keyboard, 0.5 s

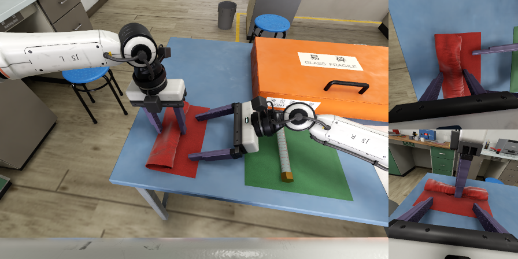R 9 442 287, -86 49 12, 14 0 99, 127. L -68 439 312, 14 99 -2, 98 -14 -14, 64. Base. Head 0 55. Camera 459, 0 82 57, 100 0 0

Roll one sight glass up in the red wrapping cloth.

R> f1 L> a1 f1 x5
